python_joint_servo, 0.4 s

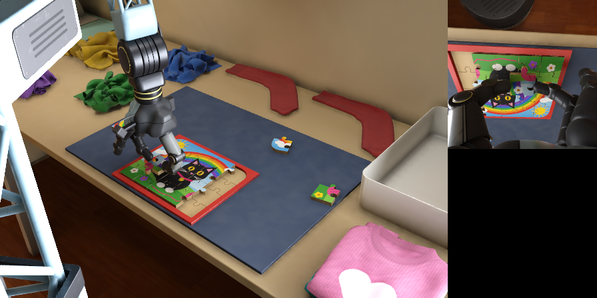R joints -3 74 -12 118 -44 -17 -15, 504 -67 815, 1 1 -100, 53 85 1, 41, tips 0 -33 158, 30 113 166, 0 31 160, -30 115 165. Torso joints 809. Camera -423 -435 1520, 81 18 -56, 19 -98 -4
arm.servo_j([-0.059, 1.296, -0.204, 2.054, -0.776, -0.293, -0.256])
arm.gripper.move(0.041)
arm.move_thumb(0.000, -0.033, 0.158)
arm.move_index(0.030, 0.113, 0.166)
arm.move_middle(0.000, 0.031, 0.160)
arm.move_ring(-0.030, 0.115, 0.165)
torso.move(0.809)

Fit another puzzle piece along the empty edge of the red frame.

arm.servo_j([0.063, 1.335, -0.297, 2.070, -0.867, -0.387, -0.318])
arm.gripper.move(0.025)
arm.move_thumb(0.000, -0.031, 0.158)
arm.move_middle(0.000, 0.028, 0.159)
arm.move_ring(-0.030, 0.113, 0.166)
